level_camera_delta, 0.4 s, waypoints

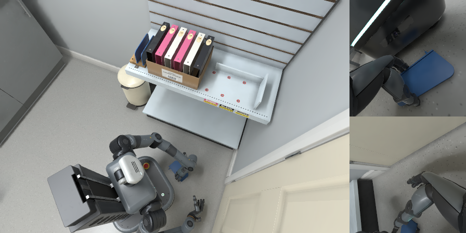R 175 1624 53, 8 17 98, 58 80 -19, 96, tips 17 -13 122, 29 106 123, 6 107 125, -18 107 121. L 51 1737 262, 3 100 -4, 74 1 67, 86, tips 17 4 124, 28 -99 125, 6 -100 124, -18 -104 120. Base. Camera 1752, 0 91 41, 100 0 0

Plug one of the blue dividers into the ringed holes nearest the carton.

R500500500500500499500 L500485502502500499486t500489502i500505501m500502500r500507501 B500500501
